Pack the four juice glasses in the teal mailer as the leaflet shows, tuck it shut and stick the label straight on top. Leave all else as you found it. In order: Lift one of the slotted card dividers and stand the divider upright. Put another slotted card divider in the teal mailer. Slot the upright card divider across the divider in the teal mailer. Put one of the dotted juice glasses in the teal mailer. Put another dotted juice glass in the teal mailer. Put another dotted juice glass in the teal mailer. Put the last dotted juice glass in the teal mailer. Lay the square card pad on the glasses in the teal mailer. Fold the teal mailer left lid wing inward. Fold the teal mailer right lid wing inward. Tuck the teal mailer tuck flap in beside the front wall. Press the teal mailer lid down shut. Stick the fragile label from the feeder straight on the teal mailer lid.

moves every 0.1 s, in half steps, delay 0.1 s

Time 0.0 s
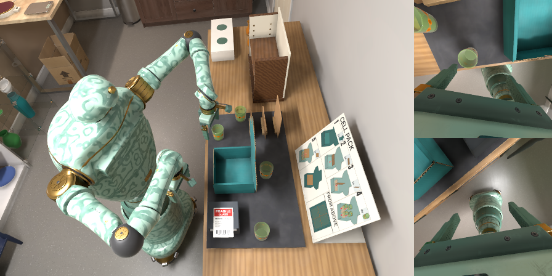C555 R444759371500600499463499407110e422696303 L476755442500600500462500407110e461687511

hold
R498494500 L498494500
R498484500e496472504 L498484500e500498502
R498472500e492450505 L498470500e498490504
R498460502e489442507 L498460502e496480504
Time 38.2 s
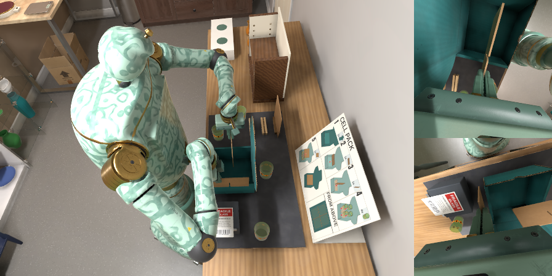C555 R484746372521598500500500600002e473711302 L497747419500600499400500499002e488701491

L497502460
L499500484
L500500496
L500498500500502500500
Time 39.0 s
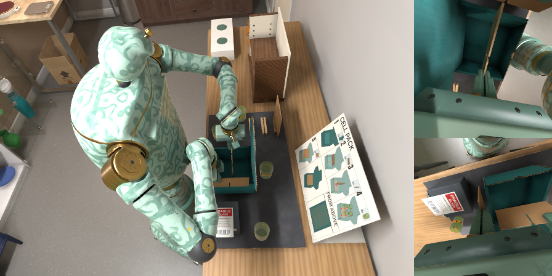C555 R484746372521598500500500600002e473711302 L497748409499600500400499502002e492701481

L504516498
L508534497498498498500
L506550496
L502560500
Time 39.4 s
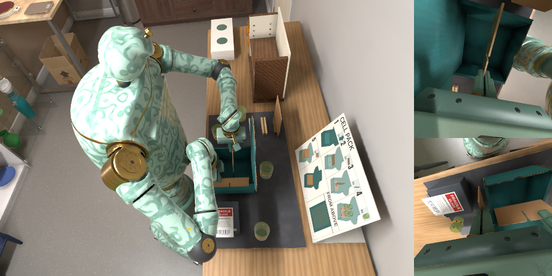C555 R484746372521598500500500600002e473711302 L498753408500600499400500501002e490704480

L500566500
L500566500e468546496
L500558500e470540496
L500546500
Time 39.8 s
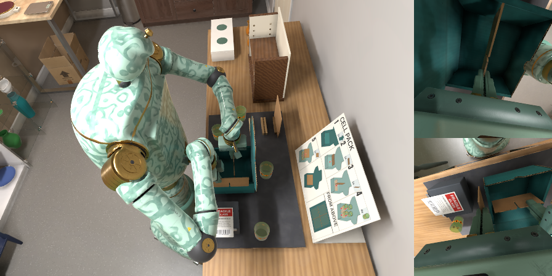C555 R484746372521598500500500600002e473711302 L498767409500600500400500501002e485713480

L500534500
R500500506 L498522500500500500510
R502498530 L500510500500500500506
R506496559 L500504500498500500500
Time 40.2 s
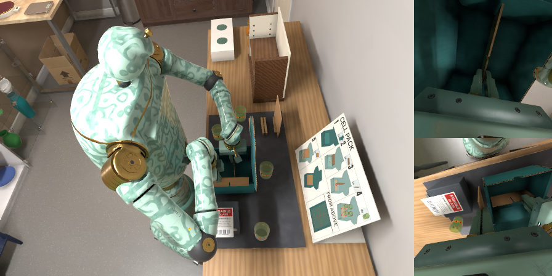C555 R484746373521598500501500600002e473711303 L498773409500600500400500501012e481717479

R508494585 L500500500490500499500
R509494599 L500500500480500501500
R508494589502498500500e546482585 L500500500468500500500
R505494571 L498500500460500501500
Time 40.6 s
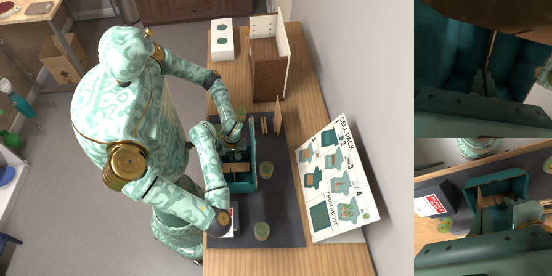C555 R486745391521598499500501600002e484709319 L498774408500599490400500501006e479719482

R503496540 L498500500456500501500
R501498518 L500498498454500499500
L500496500454500499500
L500496500458500499500
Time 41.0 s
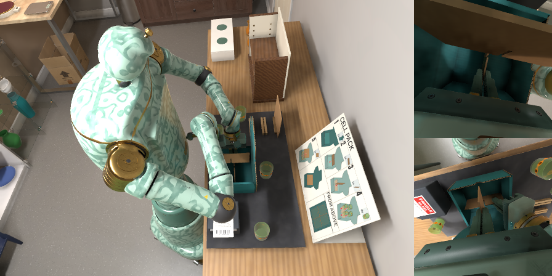C555 R487745398521598500500500600002e489707329 L498774408500591459400500501006e469723494

L502496502464500500500
L502498502472500500500
L500498500484500501500
hold
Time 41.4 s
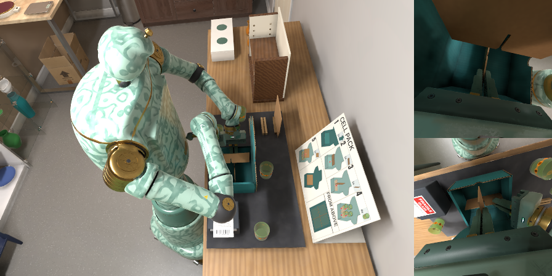C555 R487745398521598501500500600002e489707329 L498774409499579439400500501006e460724502

hold
hold
R508512499
R516524497498502500500
R514532497
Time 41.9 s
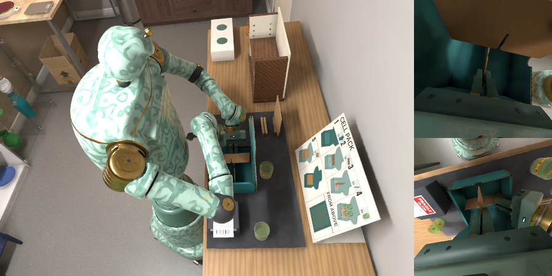C555 R487746398521598500500500600002e488708329 L498773409499578438400500501006e459724503

R506536500
R500532500
R500528500e476530496
R500528500e476530498
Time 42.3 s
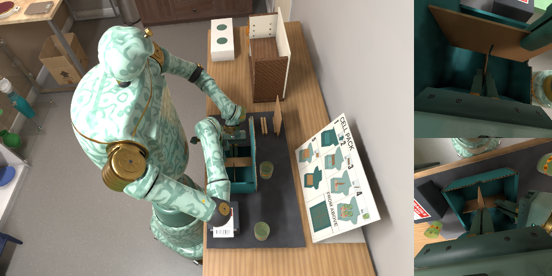C555 R489753398521598499501501600002e484713328 L498773409499579438400500501006e459724502

R500532500e476526498
R498540498e474526496
R498546498e470528496
R498548500e470528496
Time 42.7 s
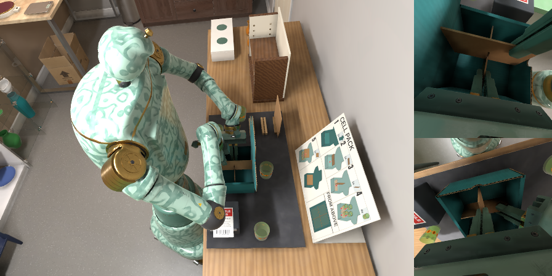C555 R490760398521598499501500600002e478719327 L498773409499578438400500501006e459724503

R500544500
R498536500
R498526500
hold
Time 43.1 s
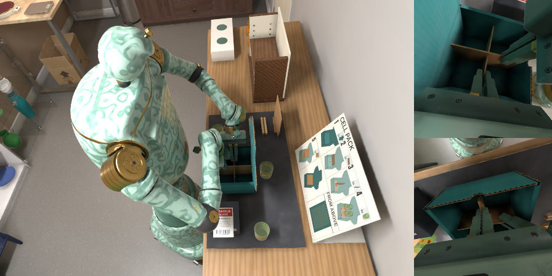C555 R490770398521598499501500600002e473724327 L498773409499579438400500501006e459724503

hold
hold
R500502500500500502518 L500500500500500500514
hold
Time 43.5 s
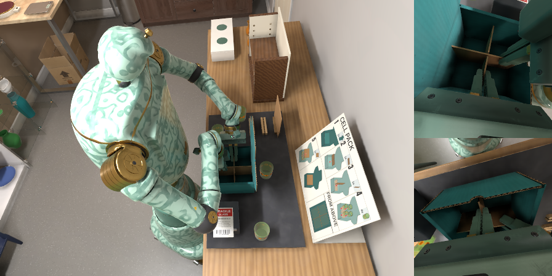C555 R490771398521598500501500600002e473725327 L498773409499578438400500501006e459724502

hold
hold
L500496502
L499476518
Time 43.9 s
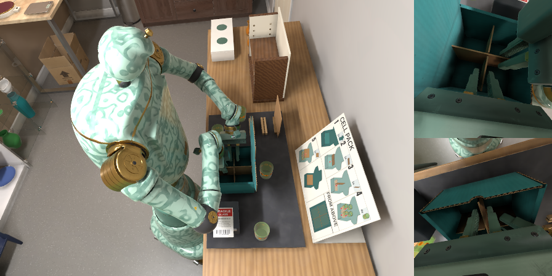C555 R490771398521598500501500600020e473725327 L498773409499578438400500501020e459725502

R498494500 L500456534
R498472500 L499446548502500498500
R500448498 L494452554506500500540
R503434490500504500500 L489472567520500501540
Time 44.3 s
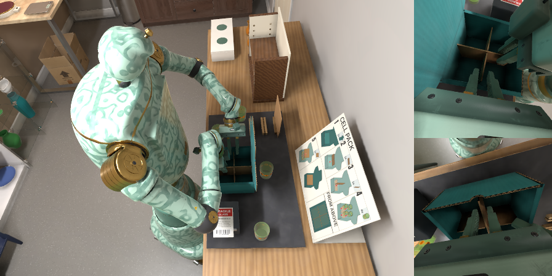C555 R489769398521598500501500600020e474724327 L498766415500579439400500501020e459720509

R504436476500512502540 L483496581536500500540
R507456448502526504540 L470508594548500499525
R509480422504540506540e492478433 L455508601554500500500
R510492404503548508520e477480418 L446506595556500500500
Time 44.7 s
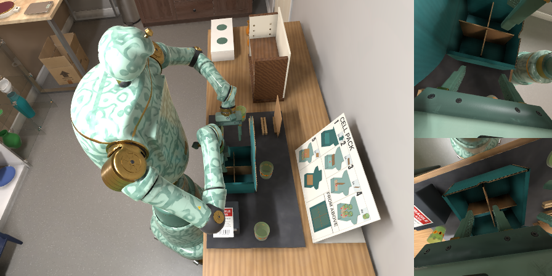C555 R490757392519598499510499599058e479717322 L494763432500591458400500500078e459711518

R511494395503552510500e470474410 L444502582552500502500
R513494395503554510500e466468410 L456498565540500501500
R513494395503554510500e460466415 L467498548530502500500
R517494397503556508500e455464419 L478500529518502501500
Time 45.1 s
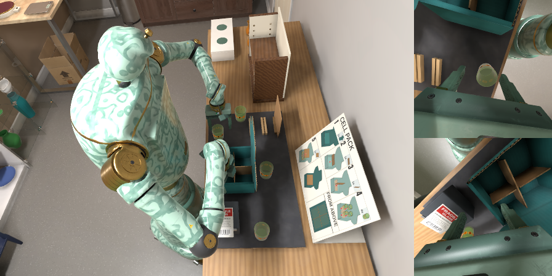C555 R493755371512599496545498589078e473712304 L484763449501600491400501500078e460705522

R521496399503556508500e453464429 L489500511510500501500
R532500408506556506500
R543504421506554502500
R559510432506554498500
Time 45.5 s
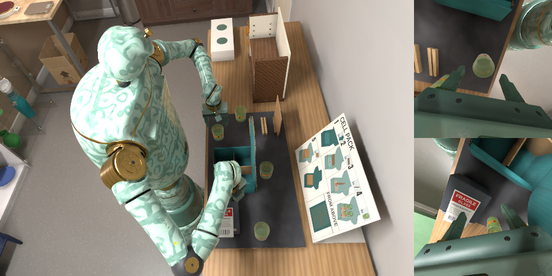C555 R498755351505600497577498563078e463705288 L481763452501600499400501501078e460704522

R570514443506554494500
R576518449509554493500
R577520453509554493500
R565518460504546496500
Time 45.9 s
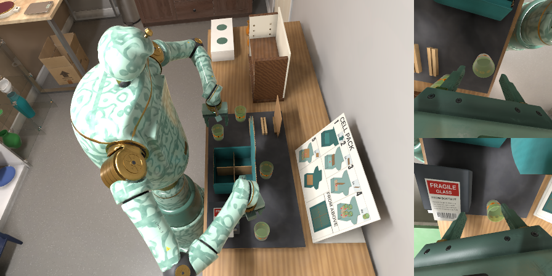C555 R512757338506600501596494527078e460702284 L481763452501600500400501501078e460704522

R546514467502536504500
R521510479499522510500
R503506490497508512500
R496502498497500508500
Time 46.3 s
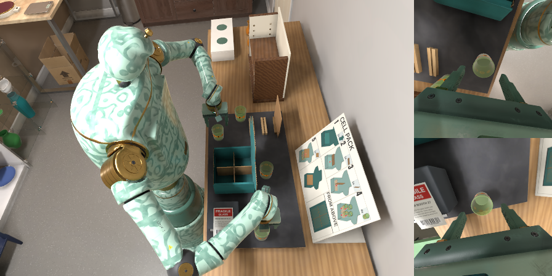C555 R523761331504600502600496500078e463703287 L481763452500600500400500501078e461704522

R496500500498500504500
hold
hold
hold
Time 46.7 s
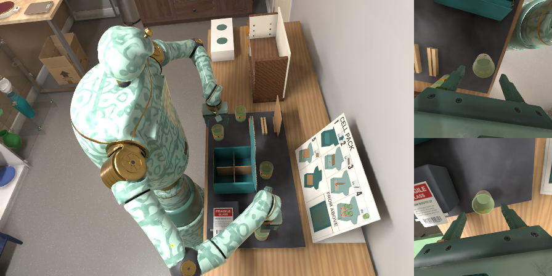C555 R522761330500600500600500499078e464703287 L481763452500600500400500501078e461704522

L498522500
L496544500
L496550500500500502500
L498544500
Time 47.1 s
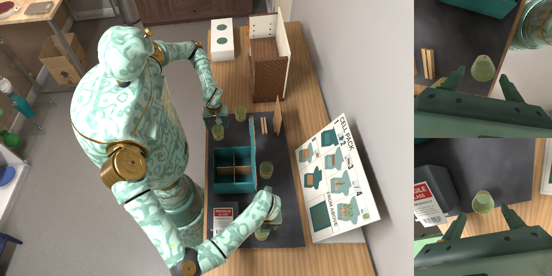C555 R522761330500600500600500499078e464703287 L481769452500600500400500501078e459706521

L500526500
L500508500
hold
hold
L498500500500500500475
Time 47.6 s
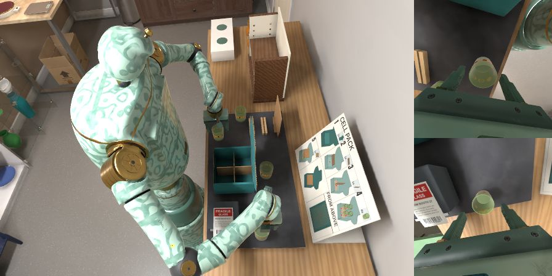C555 R522761330500600500600500499078e464703287 L481774452500600500400500501078e458709520

hold
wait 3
L500498500500500500493
L500496500500500500504
L500482500e498500502
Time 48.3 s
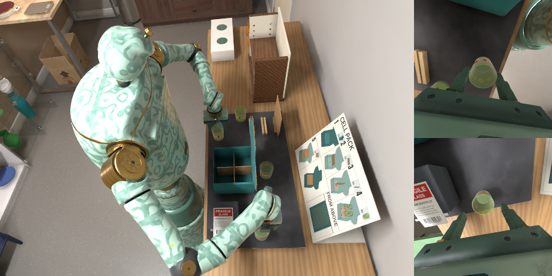C555 R522761330500600500600500499078e464703287 L480774452499600500400499501057e458709520

L500466500e502494506
L498460502e510486507
L500460500
L500474500
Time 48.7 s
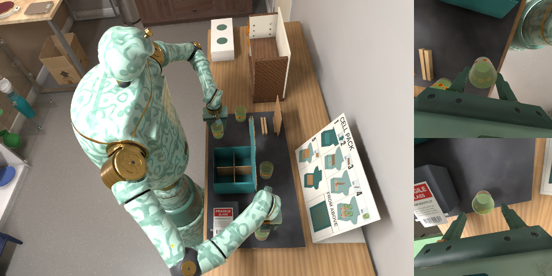C555 R522761330500600500600500499078e464703287 L480768452500600500400500501057e458707521

hold
hold
hold
L497484488500510498500
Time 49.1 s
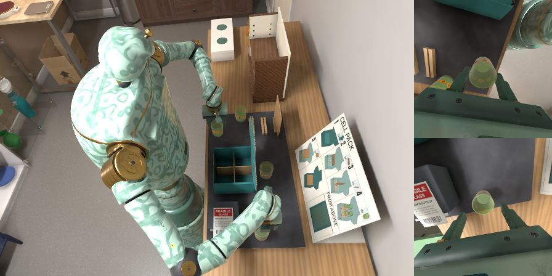C555 R522761330500600500600500499078e464703287 L481765452499600500400499501057e460706521

L494468474500520498500
L491452457500530498500
L490442447500536498500
L494438435500544496500
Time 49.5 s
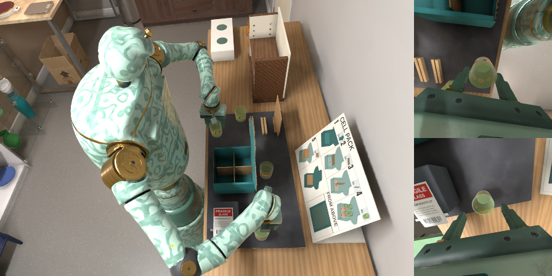C555 R522761330500600500600500499078e464703287 L479757446501600500402501517057e465706518

L499442424500548498500
L508454412500548498500
L516470407500544500500e565496402
L523486403500540502500e549506401
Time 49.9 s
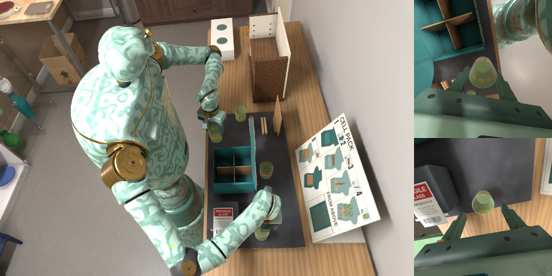C555 R522761330500600500600500499078e464703287 L481747429503600499413503549057e481703503

L528496408500536502500e534512406
L525502428500528502500e519512425
L520506445500520500500
L512504471500510500500
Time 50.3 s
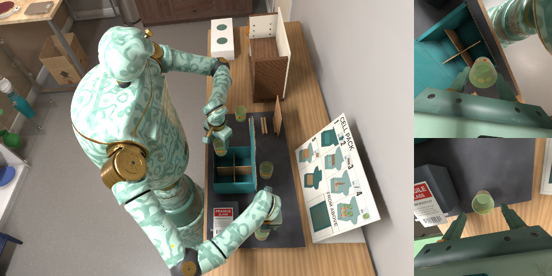C555 R522761330500600500600500499078e464703287 L486746411500600500427500569057e489704484

L505502488
L502500498498500500500
hold
hold
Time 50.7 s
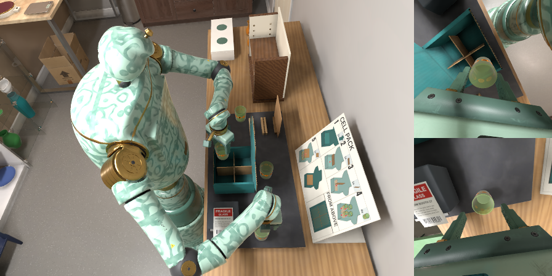C555 R522761330500600500600500499078e464703287 L487747409500600499430500571057e490705480

hold
R500522504 L502516498
R500544506 L504538498502502498500
R500552506 L504556498
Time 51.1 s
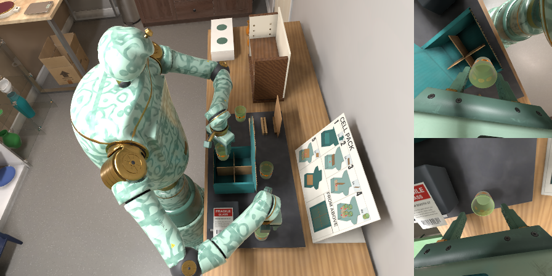C555 R522764331500600500600500499078e464704288 L488750408500600500430500571057e489706480

R500544502 L502566498e460554501
R498528500 L500572500498500500500e454558501
R498508502500498500475 L498568500e456550501
L498556500
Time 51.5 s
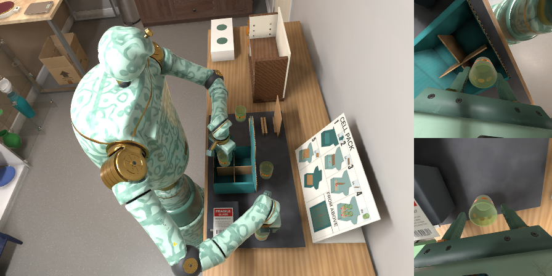C555 R522772331500600500600500499078e463708291 L488764408500600500430500572057e482716479

R500498500 L500542500
R500500500500500500495 L500530500
R500496500 L500522500
R500482500 L500512500
